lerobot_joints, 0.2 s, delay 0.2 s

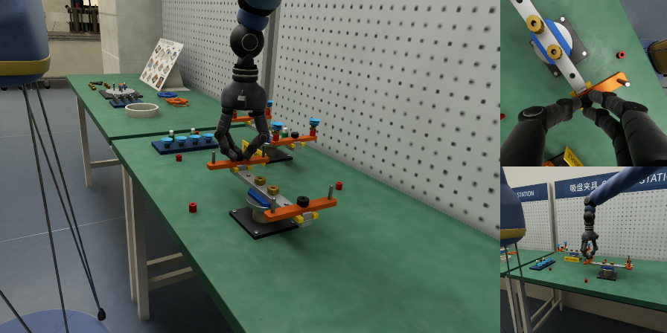R joints 95 52 -116 126 -70 -11 17, 567 -281 128, 0 0 -100, -81 58 -1, 6, tips 0 -15 175, 15 18 178, -15 9 176. Torso joints 837. Base. Camera 152 -1046 446, 46 80 -38, 88 -48 6
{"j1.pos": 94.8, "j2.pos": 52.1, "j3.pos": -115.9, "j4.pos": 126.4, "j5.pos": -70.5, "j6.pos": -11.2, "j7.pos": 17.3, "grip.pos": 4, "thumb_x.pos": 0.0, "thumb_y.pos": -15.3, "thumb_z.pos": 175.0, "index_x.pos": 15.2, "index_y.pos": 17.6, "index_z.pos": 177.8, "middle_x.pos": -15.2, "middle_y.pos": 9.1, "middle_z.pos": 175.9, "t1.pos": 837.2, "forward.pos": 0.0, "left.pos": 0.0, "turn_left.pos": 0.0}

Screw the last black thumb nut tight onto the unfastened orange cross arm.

{"j1.pos": 94.9, "j2.pos": 52.1, "j3.pos": -115.9, "j4.pos": 126.4, "j5.pos": -70.6, "j6.pos": -10.9, "j7.pos": 13.1, "grip.pos": 0, "thumb_x.pos": 0.0, "thumb_y.pos": 12.3, "thumb_z.pos": 159.4, "index_x.pos": 15.2, "index_y.pos": -9.3, "index_z.pos": 164.3, "middle_x.pos": -15.2, "middle_y.pos": -6.8, "middle_z.pos": 168.0, "t1.pos": 837.1, "forward.pos": 0.0, "left.pos": 0.0, "turn_left.pos": 0.0}
